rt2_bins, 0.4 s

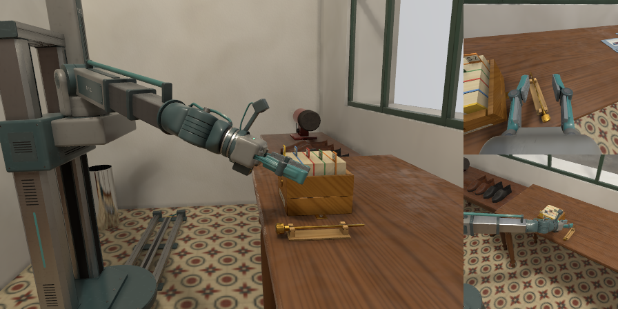R 713 -588 912, 87 -32 -37, -31 -95 10, 43. Camera 596 -1184 1090, -2 97 -22, 100 1 -5

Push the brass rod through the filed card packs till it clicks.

0 96 124 103 148 171 162 141
